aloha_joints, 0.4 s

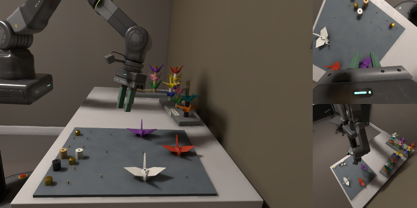R joints 22 58 69 -13 60 -55, 558 -317 139, -17 -14 -98, -64 77 1, 32. Torso joints 529. Base. Camera 598 -1026 381, 9 95 -31, 99 -7 7
[0.386, 1.005, 1.208, -0.222, 1.049, -0.955, 0.29, 0.529, 0.000, 0.000, 0.000]

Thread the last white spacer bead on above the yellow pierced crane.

[0.495, 1.000, 1.369, -0.462, 0.908, -1.044, 0.29, 0.529, 0.000, 0.000, 0.000]
